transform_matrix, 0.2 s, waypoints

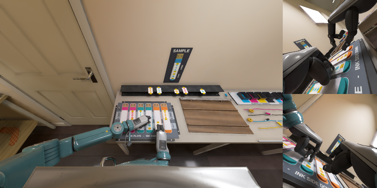R 315 -96 58, 77 -1 -64, 64 -13 76, 9, tips 15 29 125, 15 64 126, 6 44 75. L 371 -49 21, 29 -51 -81, -40 70 -59, 0, tips 21 -44 80, 17 -49 125, 6 -44 75. Base. Head 0 50. Camera 111 0 628, 64 0 -77, 0 -100 0
right matrix: 0.086 0.638 0.766 0.315 0.992 -0.127 -0.005 -0.096 0.094 0.760 -0.643 0.058; gripper: 0.009; thumb: 0.015 0.029 0.125; index: 0.015 0.064 0.126; middle: 0.006 0.044 0.075
left matrix: -0.868 -0.401 0.294 0.371 -0.497 0.703 -0.509 -0.049 -0.003 -0.588 -0.809 0.021; gripper: 0.000; thumb: 0.021 -0.044 0.080; index: 0.017 -0.049 0.125; middle: 0.006 -0.044 0.075
base: 0.000 0.000 0.000
head: 0.001 0.872

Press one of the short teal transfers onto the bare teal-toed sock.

right matrix: 0.092 0.636 0.766 0.351 0.991 -0.131 -0.011 -0.117 0.094 0.760 -0.643 0.065; gripper: 0.010; middle: 0.006 0.043 0.075
left matrix: -0.868 -0.401 0.294 0.374 -0.497 0.703 -0.508 -0.050 -0.003 -0.587 -0.809 0.022; thumb: 0.021 -0.045 0.080; index: 0.016 -0.052 0.126
head: 0.000 0.871
